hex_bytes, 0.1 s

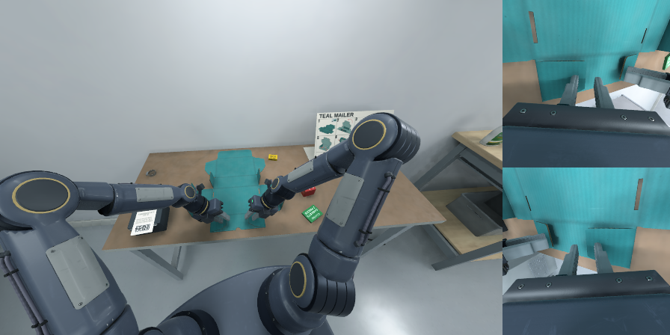R -2 662 337, -52 85 -5, 85 52 8, 26. L -115 662 327, 52 85 5, 85 -52 8, 26. Base. Head -20 46. Camera 699, 0 73 69, 100 0 0

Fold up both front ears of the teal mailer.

80575B71F76280D7F9A3A7FD8A571789E7E97F6A3C800800800800800
